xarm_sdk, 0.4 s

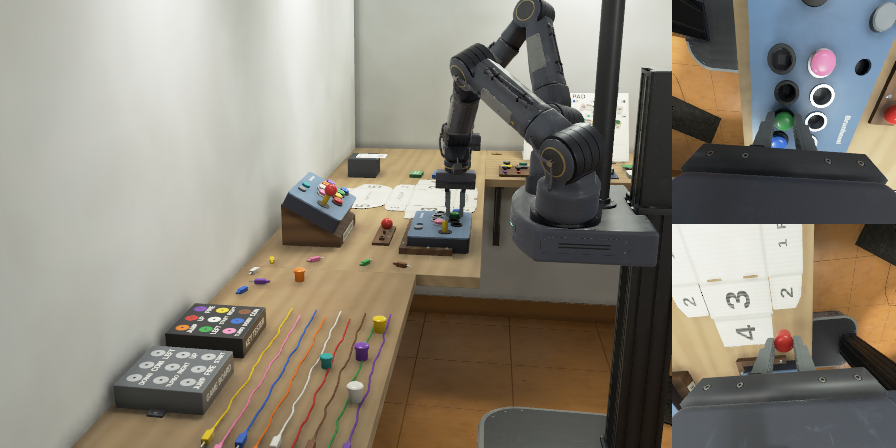R 320 -414 137, 0 0 -100, -100 0 0, 26. L 329 -220 63, 0 0 -100, 100 0 0, 26. Base. Camera 244 1909 640, 19 -94 -28, -98 -19 -2
right.set_servo_cartesian([319.9, -413.6, 137.4, 179.9, 0.0, -90.1])
right.set_gripper_position(203)
left.set_servo_cartesian([329.0, -220.2, 63.3, 179.8, -0.1, 89.8])
left.set_gripper_position(202)
base.move(0.0, 0.0, 0.0)

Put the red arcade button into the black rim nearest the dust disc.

right.set_servo_cartesian([320.1, -413.6, 137.5, 179.9, 0.0, -90.1])
right.set_gripper_position(0)
left.set_servo_cartesian([328.2, -219.6, 60.5, 179.9, 0.1, 89.8])
left.set_gripper_position(318)
base.move(0.0, 0.1, 0.0)
